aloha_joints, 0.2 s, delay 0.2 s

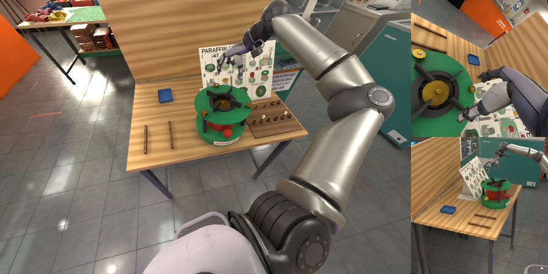R joints 132 62 61 75 -58 -71 -27, 547 -303 269, 0 0 -100, 81 59 0, 79, tips 13 -7 104, 20 84 106, 5 86 105, -8 34 56. Torso joints 708. Base. Head -22 55. Camera 117 -29 562, 53 -21 -82, -38 -93 0
[2.309, 1.074, 1.073, 1.307, -1.013, -1.238, -0.465, 0.98, 0.013, -0.007, 0.104, 0.020, 0.084, 0.106, 0.005, 0.086, 0.105, -0.008, 0.034, 0.056, 0.708, 0.000, 0.000, 0.000, -0.386, 0.961]

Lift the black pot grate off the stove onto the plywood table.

[2.261, 1.155, 1.026, 1.410, -1.037, -1.125, -0.482, 0.50, 0.013, 0.014, 0.105, 0.020, 0.064, 0.106, 0.005, 0.066, 0.105, -0.008, 0.034, 0.056, 0.708, 0.000, 0.000, 0.000, -0.384, 0.961]
